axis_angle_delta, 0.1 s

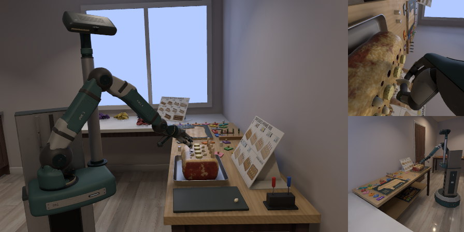R 14 660 158, 46 62 -64, -76 65 8, 3, tips 18 33 107, 19 58 108, 6 44 67. Base. Camera 1061 -60 559, -85 49 -19, 51 86 -3

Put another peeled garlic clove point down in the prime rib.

position: -1.1 0.6 -0.5; rotation: 0.22 -0.67 0.71 3.5; gripper: 0.0; thumb: 0.0 0.3 -0.1; index: 0.1 -0.3 -0.2; middle: 0.0 0.0 0.0
base: 0.0 0.0 0.0
